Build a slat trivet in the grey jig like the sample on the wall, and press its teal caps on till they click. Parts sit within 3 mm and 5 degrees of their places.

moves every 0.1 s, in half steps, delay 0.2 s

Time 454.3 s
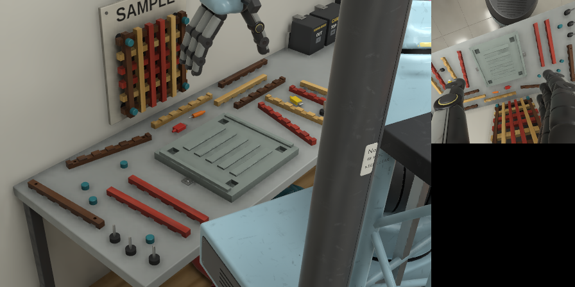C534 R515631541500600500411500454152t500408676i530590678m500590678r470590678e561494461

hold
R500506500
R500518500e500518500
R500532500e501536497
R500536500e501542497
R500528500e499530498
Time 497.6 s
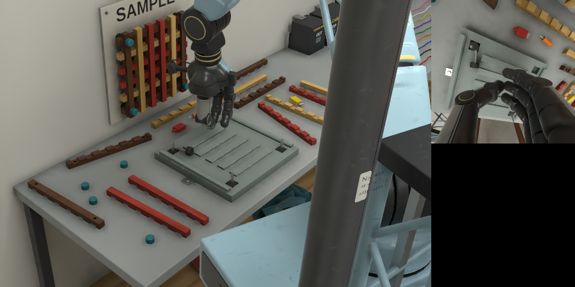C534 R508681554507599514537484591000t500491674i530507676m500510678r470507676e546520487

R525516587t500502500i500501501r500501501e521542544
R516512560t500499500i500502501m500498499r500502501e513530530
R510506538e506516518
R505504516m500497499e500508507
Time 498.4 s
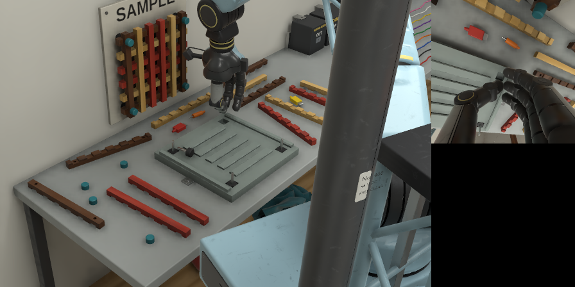C534 R515685579507599515537484591000t500489675i530508677m500510678r470508677e553533501

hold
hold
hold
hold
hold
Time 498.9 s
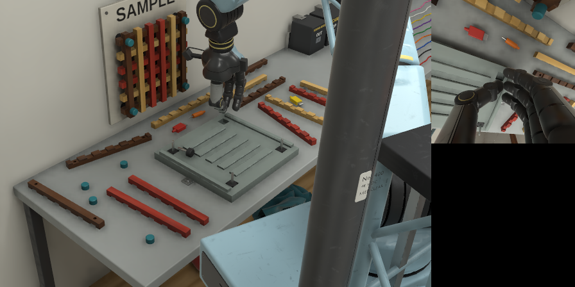C534 R515685578507599515537483591000t500490675i530508677m500510678r470508677e552533501

hold
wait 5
Rt500500501i500502501m500499500r500502501
Rt500488505i500521506m500514505r500521506
Rt500463510i500560507m500538507r500560507
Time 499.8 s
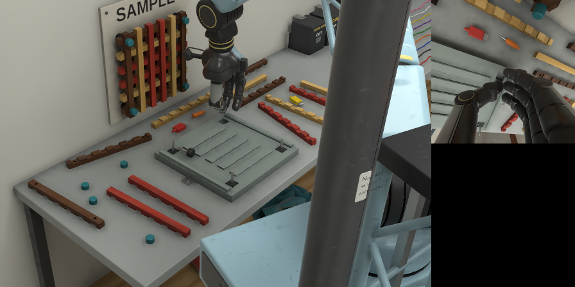C534 R515685578507599515537483591000t500490675i530508677m500510678r470508677e552533501

Rt500434505i500588494m500567503r500588494
Rt500432497i500585480m500558498r500585480
Rt500451492i500558475m500544492r500558475
Rt500473492i500528482r500528482
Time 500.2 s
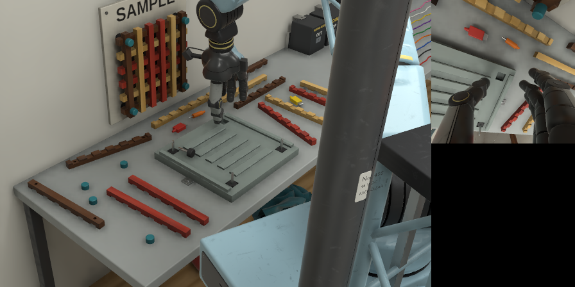C534 R515685578507599515537483591090t500446685i530579683m500560686r470579683e552533501

Ri500513490r500513489
Rt500493497i500505496r500505496
R499498498t500499498i500507494m500499499r500507494
R492496491500502500500t500504499m500495500
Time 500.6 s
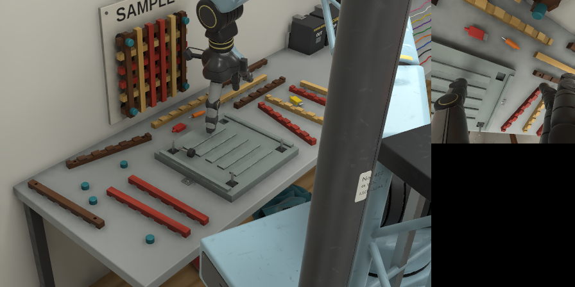C534 R515685578507599515537483591152t500410677i530619662m500589678r470618663e552533501

R484492477497504499500t500507500m500492500
R470488457494506497500t500509500m500490500e488488486
R458486439491508496500t500510500m500490500
R446490418488510495500t500509499m500490499
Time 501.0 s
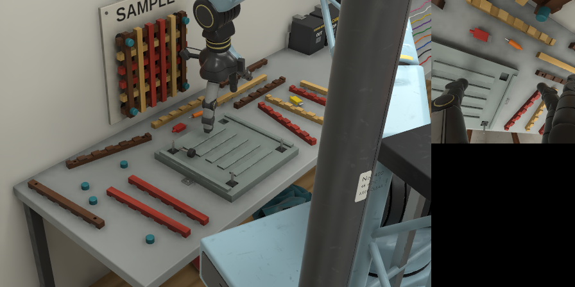C534 R512684575508599514539484591145t500415676i530624657m500583678r470623658e551532499

R435496404486512496500t500507499m500490499
R433510400485512495500t500506500m500489500
R437524407485512495500t500506500m500489500e459508496
R448536422486510496500t500507500m500489501e465518507
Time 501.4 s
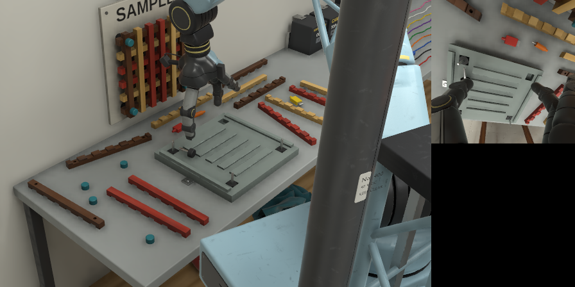C534 R501682558511599506546490588121t500425676i530625657m500569678r470623658e544528495

R463540440490508499500t500508499m500489500e469522511
R477532465493504500500t500508500m500489500
R486520480496502500500t500509500m500489499
Rt500509500m500489494
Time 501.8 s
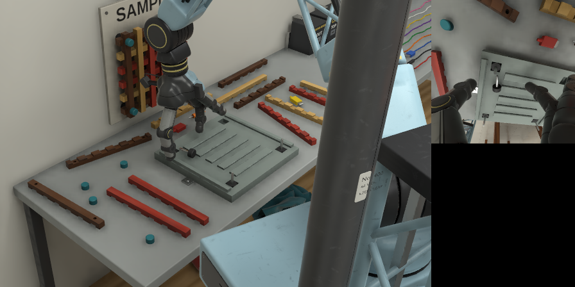C534 R492688544514599498551495586103t500432676i530625657m500558678r470623658e536531495

R499502498t500509500m500488489
Rt500509500m500489486
Rt500509500m500490488
Rt500509498m500491493
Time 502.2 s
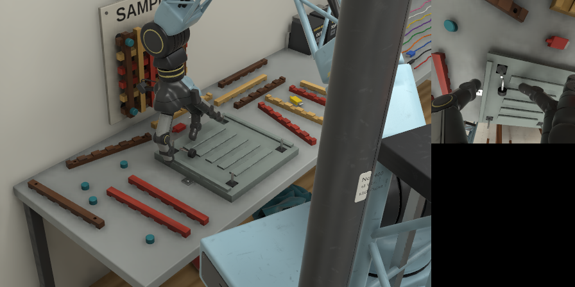C534 R490691541514599496552496585075t500442676i530625657m500540670r470623658e534532496

R500500500t500510493m500490497
Rt500511488m500491499
Rt500511484m500490499
Rt500510488m500495500
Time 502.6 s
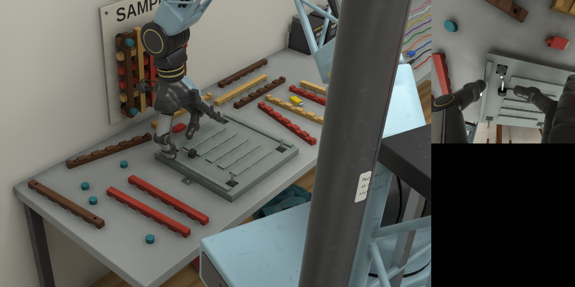C534 R490691541514599496552497585054t500452674i530625657m500530661r470623658e534532496

Rt500509493m500495500
Rt500507498m500495500
Rt500506500
Rt500505501
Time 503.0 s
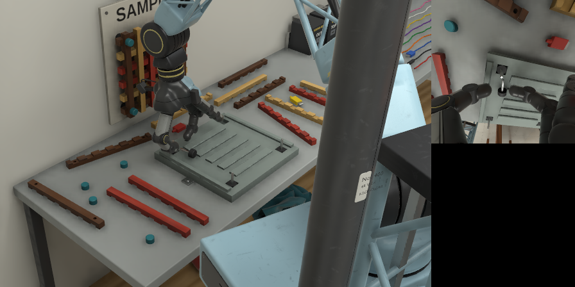C534 R489691541514599496552497585030t500467657i530625657m500520660r470623658e534532496

Rt500507500
hold
Rt500505500
Rt500505500
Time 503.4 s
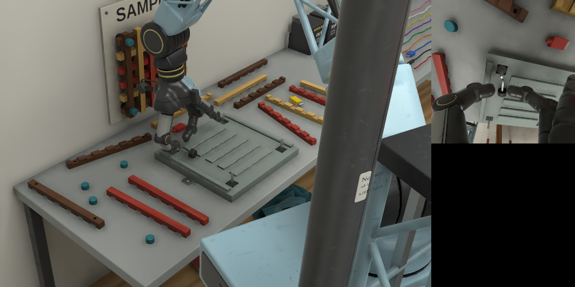C534 R489691541514599496552497585020t500474658i530625657m500517660r470623658e534532496

Rt500505500
Rt500500499m500499499
Rt500501498i500498501m500496498r500499500
Rt500501500i500500499m500500501r500501499
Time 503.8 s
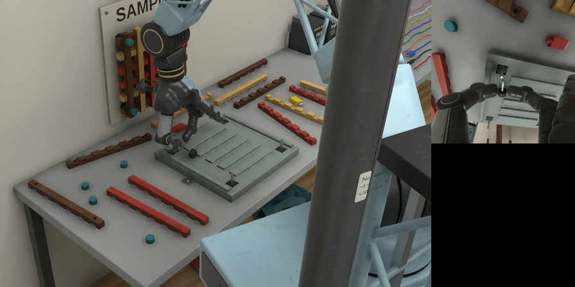C534 R489691541514599496552497585015t500479658i530625657m500517660r470623658e534532496

Rt500501500i500500499m500499500
Rt500503499i500498502m500497499r500502498
Rt500502500i500501500m500501500r500504496
Rr500504496
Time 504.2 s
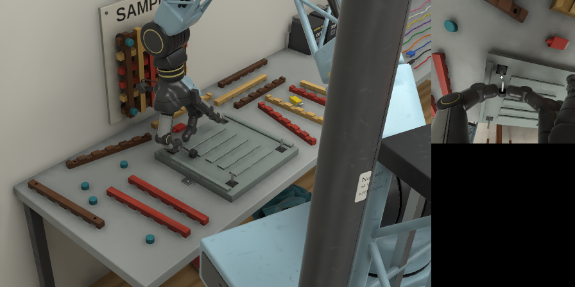C534 R489691541514599496552497585013t500480657i530624657m500515660r470622660e534532496

R503502498
R507506496r500503497
R512516493r500503497
R514526492
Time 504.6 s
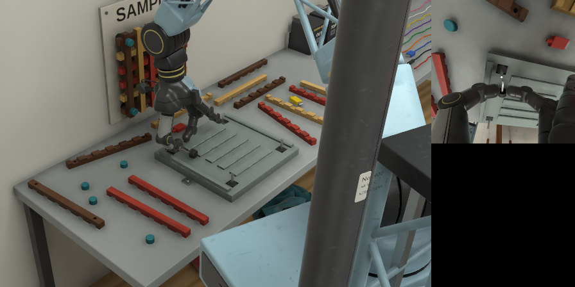C534 R490691541514599496552497585011t500481657i530625657m500516660r470621660e534532496

R510526494499502498500r500503497
R505520497
R502512499r500503497
Rr500503497
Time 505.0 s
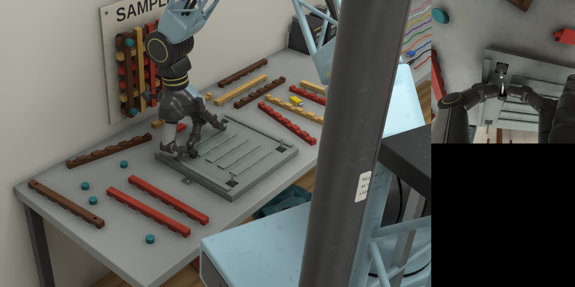C534 R492696540514599495553497585012t500481657i530624657m500516660r470619662e534534497

Rr500506494
Rt500500501
hold
hold
hold
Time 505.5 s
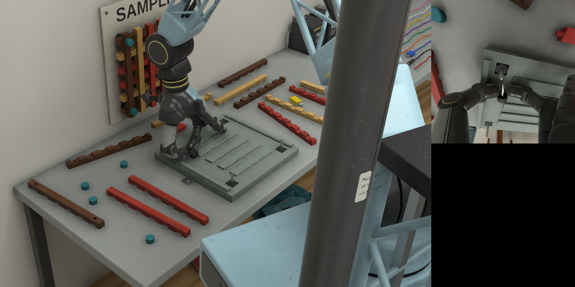C534 R492697540514599495553497585011t500482658i530624657m500516660r470618662e533535498

Rt500499501
Rt500503500m500497500
Rt500505500m500496500
Rm500496500
Rt500504500m500496500
Rt500504500m500496500
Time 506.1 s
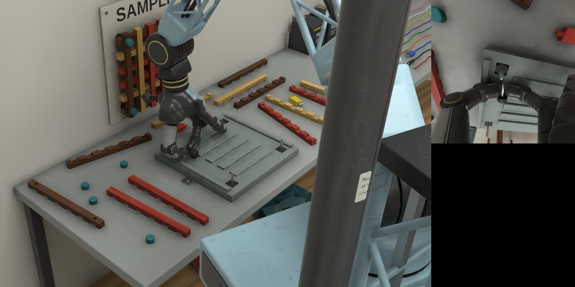C534 R492697540514599495553497585006t500484658i530624657m500513660r470619662e533535498

Rt500504500m500495500
Rt500500499m500499499
Rt500501498i500496503m500496497r500502498
Ri500492506r500498501
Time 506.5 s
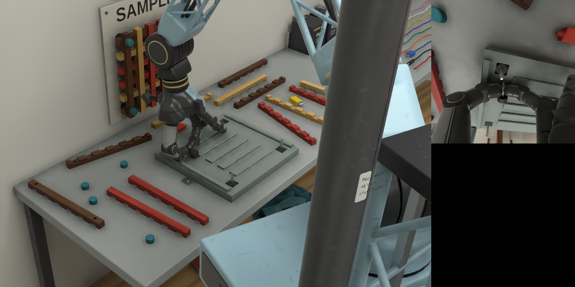C534 R492697539514599495553497585000t500487658i530624657m500511661r470619662e533535498

Rt500503499i500492506m500495498r500496503
Ri500492506r500497502
Ri500492506r500499501
Ri500492505
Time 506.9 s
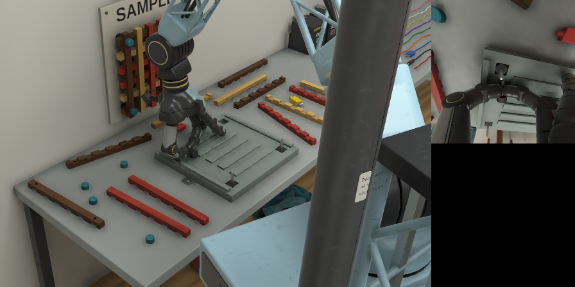C534 R492697540514599495553497585000t500487657i530617663m500509659r470612667e533535498

R500500500i500492505r500501499
R500496500i500492505
R499492498t500503498i500492505
R499488498i500492505r500497502
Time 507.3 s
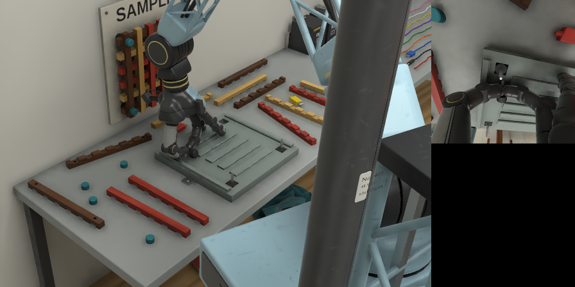C534 R492697540515599496553496585000t500487658i530611667m500509660r470611668e533535497

R500484500i500492505r500495503
R501482502
R501484502
R500492500i500499500r500497501
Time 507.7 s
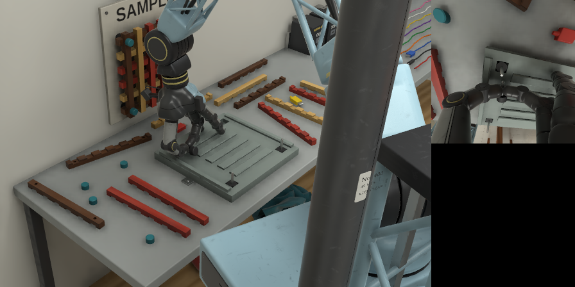C534 R492694539514599495553496585000t500487658i530602673m500509660r470607670e533533496

Rt500502499i500503498m500498499r500499500
Ri500506496r500501499
Ri500507496r500504498
R503496501500498500500i500506497r500504497
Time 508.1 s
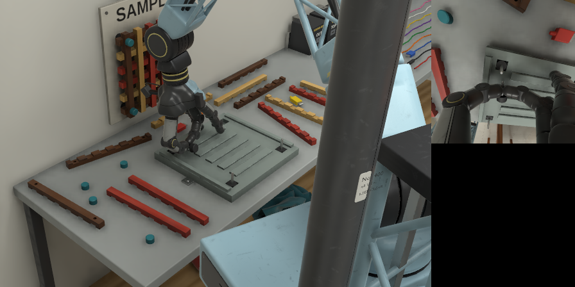C534 R492693539514599495553496585000t500487658i530602673m500509660r470604671e534532495

R504492500501496502500
R506488503502490503500i500503498r500502498
R508486507502482503500
R514488513503474505500
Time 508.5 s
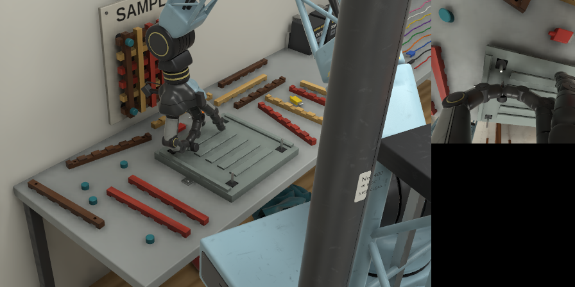C534 R493692539514599496551497586000t500487658i530609669m500509660r470608669e535532495

R516488516505466509500e539488500
R521488520506462510500m500497499e551488505
R522490522505460513500i500498501m500496498r500499501
R524492525505460516500t500503499i500496503r500497502
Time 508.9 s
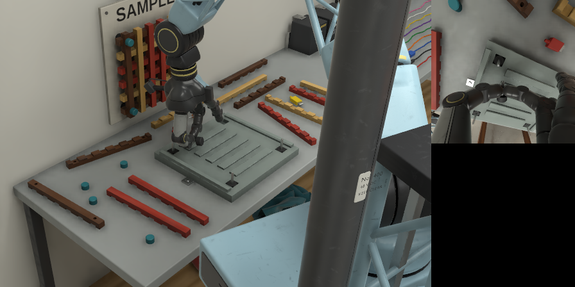C534 R496689542509600501532496595000t500487658i530610668m500509660r470609668e540529494

R526492529505462520500t500503498i500494504m500495497r500496503
R527492531503466526500i500494504r500495503e588502512
R528494528501472530500i500495503r500494504e596508514
R528494528499476531500e605516518
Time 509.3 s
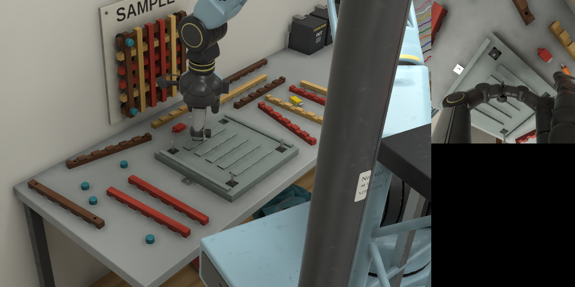C534 R500687548496600506504494600000t500487658i530606671m500509660r470606670e554527496

R528494528499482531500e612528521
R526496529497484532500e617538522
R525496527496486533500i500498501r500498501e624548523
R527496526496488533500e628560521
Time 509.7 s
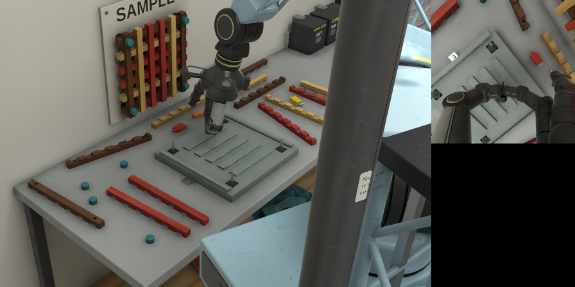C534 R505686553475597503488494599000t500487658i530602673m500509660r470601673e574530499

R527496526494490534500e628570518
R528498528492490537500e633586518
R530498531489490541500e632600516
R532500535488492544500e621608513
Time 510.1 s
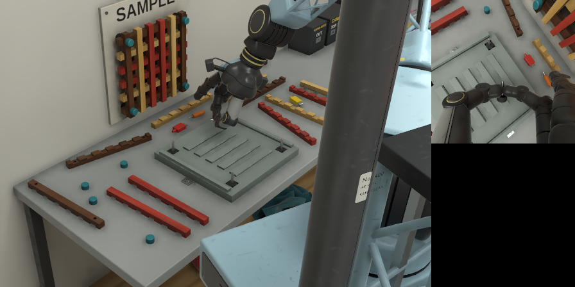C534 R509685558457590498481493598000t500487658i530601674m500509660r470600674e598541503

R530502531488494546500e604610511
R526506529488496546500e585610511
R525508527488498546500e571610510
R523512524487502545500e569616504
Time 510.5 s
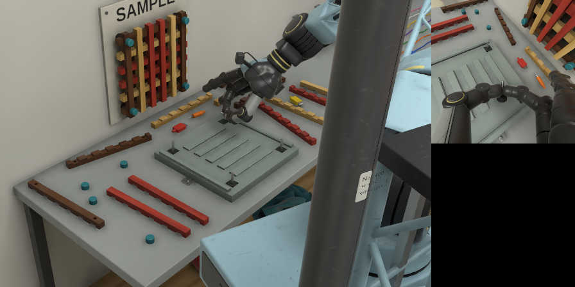C534 R516685565431571488476494597000t500487658i530601674m500509660r470600674e621561506

R520514518486506543500
R516518516489506537500
R511520512492506530500
R506518506493504520500m500496498
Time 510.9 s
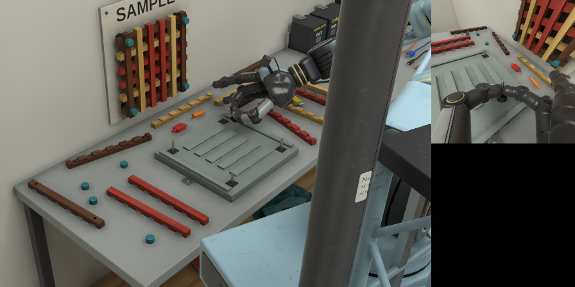C534 R520686569413546484479495598000t500487658i530601674m500509660r470600674e635583506

R504516502495504512500i500501499r500502499
Rt500502499i500504497m500497499r500505497
R499504498499500503500i500507496r500507496
Ri500507496r500507496
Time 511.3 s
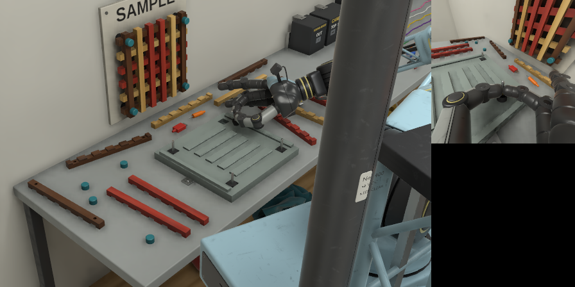C534 R521690571407535485482496598000t500487658i530601673m500509660r470601674e642598505

R500502500i500505497r500505497
hold
R501504497
R500506496
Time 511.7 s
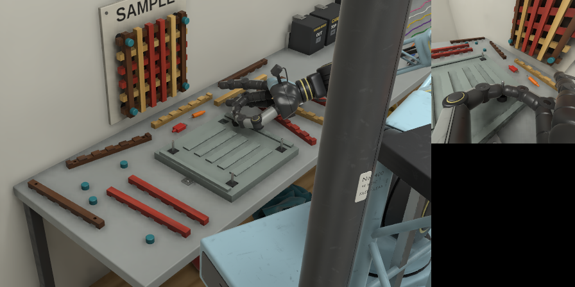C534 R521690571407534485482496598000t500487658i530608669m500509660r470608669e642600505

R500508496i500501499m500497498r500501499
R501506497
R500506500
R500504500
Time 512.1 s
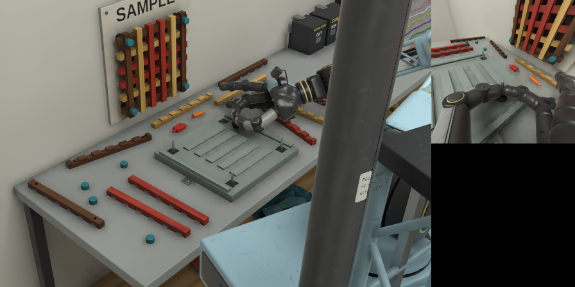C534 R521691570407534485482496598000t500487658i530609668m500509660r470609669e642601505

hold
R500502500
hold
hold
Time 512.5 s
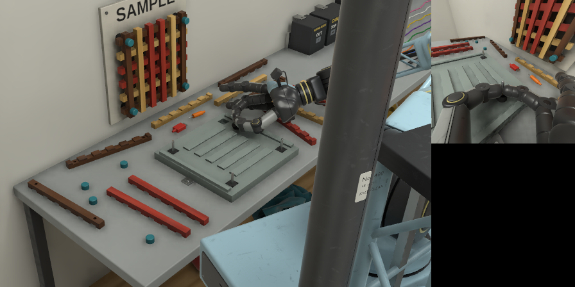C534 R521692570407534485482496598000t500487658i530610668m500509660r470610668e642601505

Rm500498499
Rt500501500m500499500
Rt500499500m500501500
hold
Rt500497500i500505497m500503500r500505497
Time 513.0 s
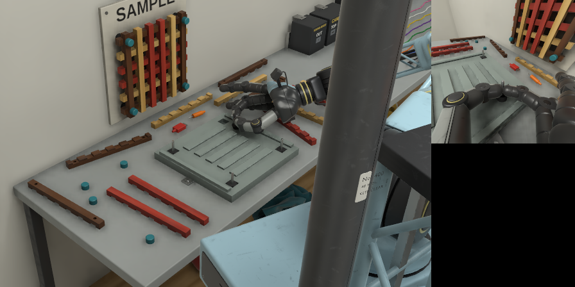C534 R521692570407534485482496598000t500487658i530610668m500509660r470610668e642601506

Rt500494500i500509494m500507500r500510493
Rt500491500i500510493m500510500r500511492
Rt500491500i500509493m500509500r500509493
Rt500494500i500507495r500506495
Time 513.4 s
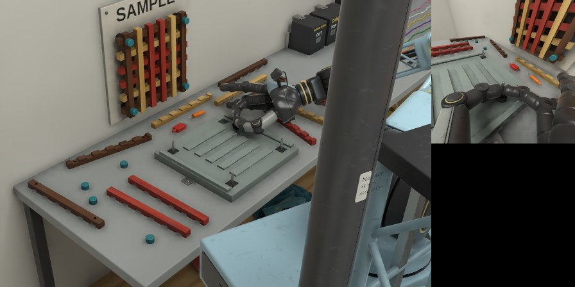C534 R521692570407534485482496598004t500485658i530614665m500512660r470614665e642601506

hold
Ri500502498r500502498
hold
hold
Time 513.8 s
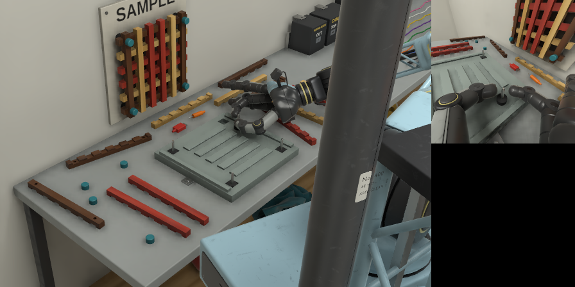C534 R521692570407534485482496598021t500477658i530624658m500521660r470623658e642601506

hold
R500498500501500495500
R500496500503498489500
R500494500505496481500
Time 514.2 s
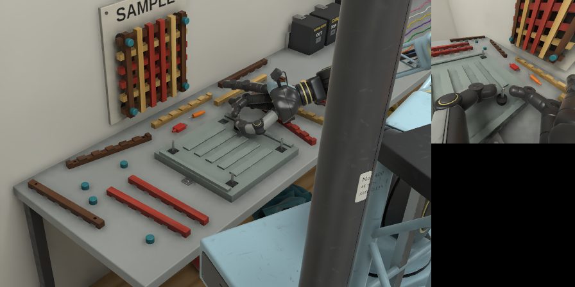C534 R521692570407534485482496598022t500476658i530624657m500521660r470624657e642601506

R499496498507496473500
R499494498509494464500e454404508
R499492498512494456500
R498492501512492454500
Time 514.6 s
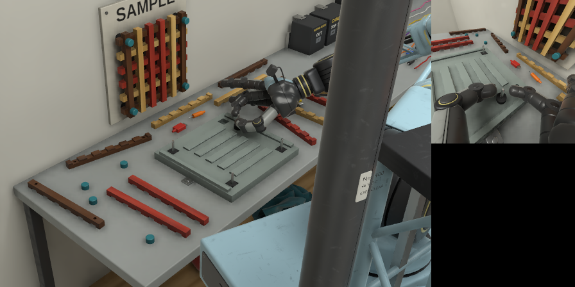C534 R521692570413546484480495598022t500476658i530624657m500521660r470624657e637591507

R498492501514492453500
R500496500513492451500
R500496500515494450500
R498498501517492449500e371402494
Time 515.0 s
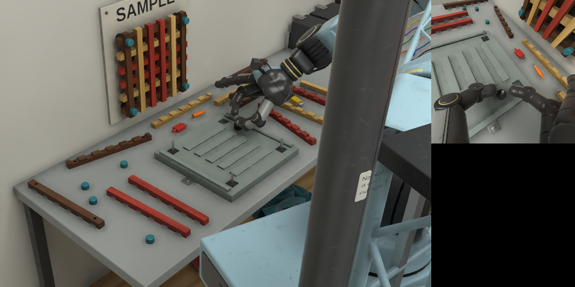C534 R522691570432571485473494596022t500476658i530624657m500521660r470624657e621567509

R500500500517492449500e379422491
R500502500515494450500e381436490
R499502498515494450500e377446488
R497502499515494454500e379456487
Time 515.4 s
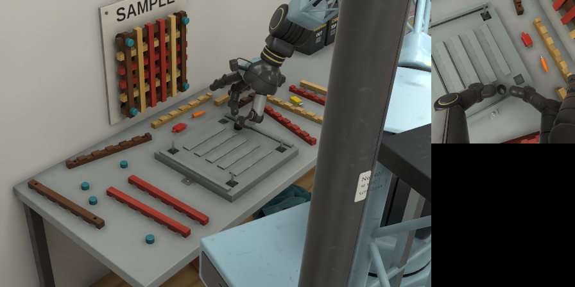C534 R523691570461592491467495594022t500476658i530624657m500521660r470624657e597547508

R500502500512496461500
R500502500509498472500
R500502500508498482500
R502502499503498489500
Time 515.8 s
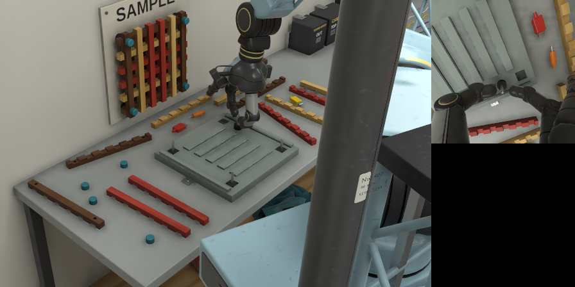C534 R524692571490600500463497593022t500476658i530624657m500521660r470624657e575538506

hold
hold
hold
R500502500502500499500t500502500m500499500
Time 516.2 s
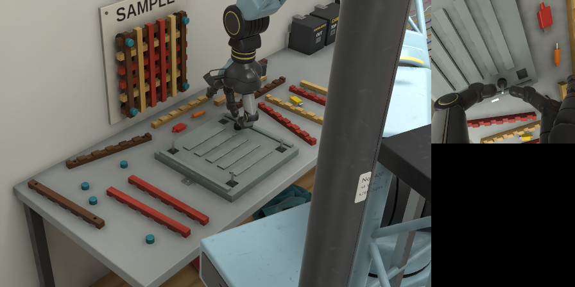C534 R524692571499600502461497592022t500476658i530624657m500521660r470624657e566537505

Rt500505500m500496500
Rt500506500m500495500
R502500499m500495500
Rt500504500m500495500
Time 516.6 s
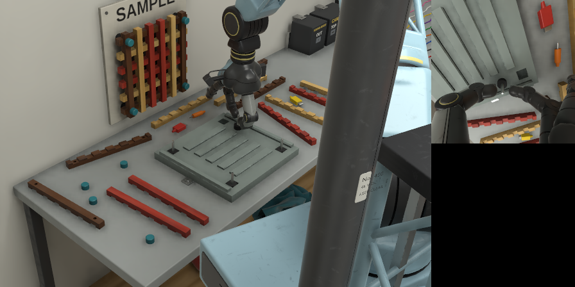C534 R524693571499600503461497592019t500478658i530624657m500520660r470624657e566536505

Rt500503500m500495500
Rt500503500m500495500
Rt500504500m500495500
Rt500504499m500495500
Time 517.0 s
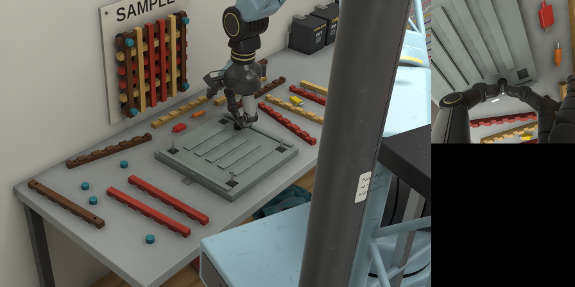C534 R524693571499600503461497592008t500483658i530624657m500514660r470624657e566536505

Rt500500499m500499499
Rt500501498i500498502m500497497r500498502
Rt500503497i500494505m500494496r500494505
Rt500504497i500493506m500493496r500493506
